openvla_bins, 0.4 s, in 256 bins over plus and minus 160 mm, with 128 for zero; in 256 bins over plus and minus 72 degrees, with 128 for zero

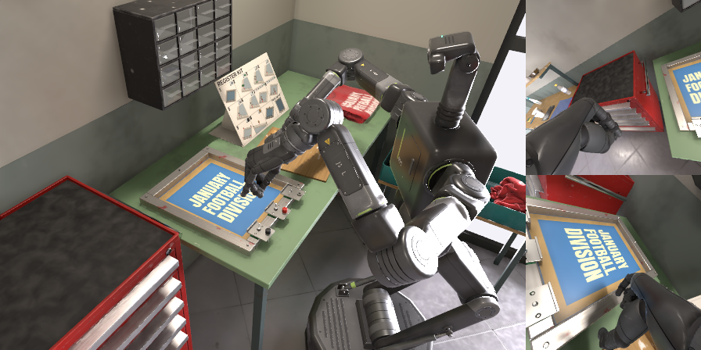R 49 -47 1513, 7 79 60, -100 9 0, 40, tips 16 6 122, 16 79 111, 7 44 74, -10 40 66, -22 39 60. L 0 25 901, -5 79 61, 100 5 2, 0, tips 13 -48 121, 21 -45 123, 5 -51 125, -12 -51 122, -28 -88 110. Base. Camera 975, 5 -79 -61

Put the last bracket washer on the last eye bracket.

113 97 166 129 97 109 48 129 141 120 128 123 128 128 128 128 128 128 128 128 128 128 128 128 128 128 128 128 2 128 128 128 128 128 128 128 128 128 128 128 128 128 128 128 128 128 128
